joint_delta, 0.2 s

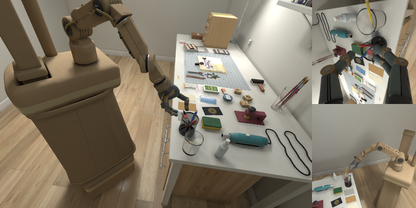R joints 75 56 80 54 22 92, 251 -464 202, 41 -45 -79, -56 56 -61, 31, tips 0 -23 122, 10 23 123, -10 23 123. Torso joints 532. Camera -112 -727 609, 49 56 -66, 79 -61 7

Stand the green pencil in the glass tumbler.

R474501489354509667500t500500500i500500500m500500500
